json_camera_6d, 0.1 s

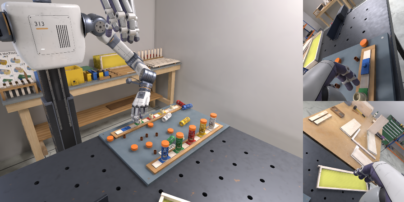R -77 -164 439, -1 90 43, 65 33 -69, 96, tips 15 -12 123, 21 106 124, 4 106 125, -13 107 122, -28 104 102. L -64 88 902, 2 94 34, 32 -33 89, 39, tips 15 -18 124, 25 -72 125, 6 -72 125, -10 -42 59, -22 -41 54. Base. Camera 1378, 1 -90 -43
{"right": {"position": [-0.077, -0.164, 0.439], "rotation": [0.762, -0.272, 0.588, 0.648, 0.332, -0.686], "gripper": 0.096, "thumb": [0.015, -0.012, 0.123], "index": [0.021, 0.106, 0.124], "middle": [0.004, 0.106, 0.125], "ring": [-0.013, 0.107, 0.122], "little": [-0.028, 0.104, 0.102]}, "left": {"position": [-0.064, 0.088, 0.902], "rotation": [-0.948, -0.091, 0.304, 0.317, -0.325, 0.891], "gripper": 0.039, "thumb": [0.015, -0.018, 0.124], "index": [0.025, -0.072, 0.125], "middle": [0.006, -0.072, 0.125], "ring": [-0.010, -0.042, 0.059], "little": [-0.022, -0.041, 0.054]}, "base": [0.000, 0.000, 0.000]}

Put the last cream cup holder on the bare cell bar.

{"right": {"position": [-0.077, -0.164, 0.439], "rotation": [0.762, -0.272, 0.588, 0.648, 0.331, -0.686], "gripper": 0.096, "thumb": [0.015, -0.012, 0.123], "index": [0.021, 0.106, 0.124], "middle": [0.004, 0.106, 0.125], "ring": [-0.013, 0.107, 0.122], "little": [-0.028, 0.104, 0.102]}, "left": {"position": [-0.049, 0.075, 0.888], "rotation": [-0.984, -0.035, 0.173, 0.174, -0.343, 0.923], "gripper": 0.039, "thumb": [0.015, -0.020, 0.124], "index": [0.024, -0.073, 0.126], "middle": [0.006, -0.073, 0.125], "ring": [-0.010, -0.041, 0.063], "little": [-0.022, -0.041, 0.057]}, "base": [0.000, 0.000, 0.000]}
